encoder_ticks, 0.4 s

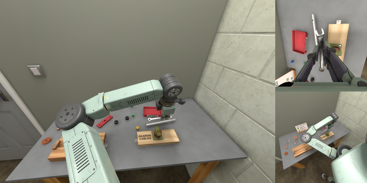R joints -44 98 67 124 88 96 4, 650 -146 148, 32 -11 -94, -95 -11 -31, 11. Torso joints 599. Base. Camera 246 0 548, 86 0 -51, 0 -100 0
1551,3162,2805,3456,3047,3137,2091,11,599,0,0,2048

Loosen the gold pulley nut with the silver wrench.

1441,3210,2829,3467,2867,3162,2053,0,599,0,0,2048
